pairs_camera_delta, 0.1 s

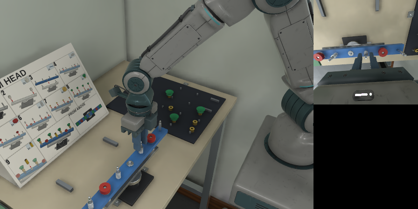R -47 111 862, -2 80 60, 51 -50 69, 22. Base. Camera 738, 2 -80 -60

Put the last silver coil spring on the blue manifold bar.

position x=+2 y=-31 z=-12 | base forward=+0 left=+0 turn_left=+0.0
